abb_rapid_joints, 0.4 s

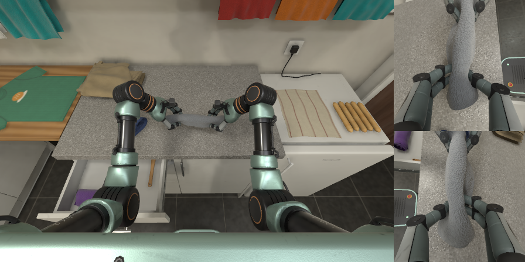R joints 20 -8 95 26 -98 5, 555 -56 261, 23 55 -80, 96 0 27, 17, tips 0 -22 145, 12 12 147, -12 13 147. L joints 21 -5 93 29 -98 5, 559 83 261, 21 -56 -80, -97 0 -26, 18, tips 0 20 145, 12 -16 147, -12 -16 147. Torso joints 840. Base. Head 0 56. Camera 115 10 830, 56 -1 -83, 0 -100 1
T_ROB_R: MoveAbsJ [20.0,-8.0,94.7,26.1,-97.7,4.6], vmax, fine, tool0;
T_ROB_R: g_MoveTo 17.5;
T_ROB_R: Set_thumb [0.0,-22.4,145.0];
T_ROB_R: Set_index [11.5,11.7,146.8];
T_ROB_R: Set_middle [-11.5,12.6,146.7];
T_ROB_L: MoveAbsJ [21.4,-5.3,93.2,29.0,-98.3,5.2], vmax, fine, tool0;
T_ROB_L: g_MoveTo 18.3;
T_ROB_L: Set_thumb [0.0,19.7,145.4];
T_ROB_L: Set_index [11.5,-15.8,147.3];
T_ROB_L: Set_middle [-11.5,-15.6,147.0];
Set_torso [840.4];
Set_base [0.0,0.0,0.0];
Set_head [0.0,56.1];

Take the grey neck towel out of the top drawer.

T_ROB_R: MoveAbsJ [19.6,-8.5,95.6,25.5,-98.1,4.5], vmax, fine, tool0;
T_ROB_R: g_MoveTo 2.6;
T_ROB_R: Set_thumb [0.0,-11.8,141.3];
T_ROB_R: Set_index [11.5,1.9,142.8];
T_ROB_R: Set_middle [-11.5,3.9,143.5];
T_ROB_L: MoveAbsJ [20.9,-4.8,94.1,29.7,-98.5,5.3], vmax, fine, tool0;
T_ROB_L: g_MoveTo 3.4;
T_ROB_L: Set_thumb [0.0,8.4,141.6];
T_ROB_L: Set_index [11.5,-5.7,143.7];
T_ROB_L: Set_middle [-11.5,-6.3,144.0];
Set_base [67.3,-60.3,0.0];
